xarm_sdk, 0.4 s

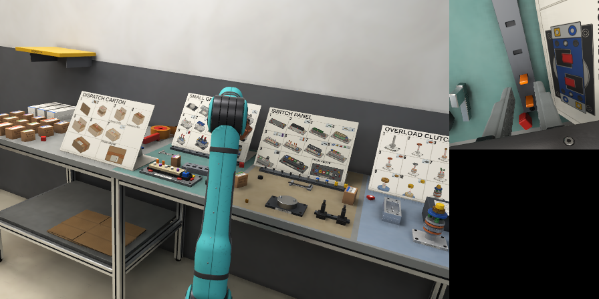R 723 316 73, 0 0 -100, 100 7 0, 26. Base. Camera -716 -399 601, 85 43 -32, 48 -87 9
arm.set_servo_cartesian([723.0, 316.3, 73.3, 179.9, -0.2, 94.0])
arm.set_gripper_position(199)
base.move(0.0, 0.0, 0.0)

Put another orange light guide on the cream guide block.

arm.set_servo_cartesian([722.9, 316.4, 71.4, 179.8, -0.1, 94.1])
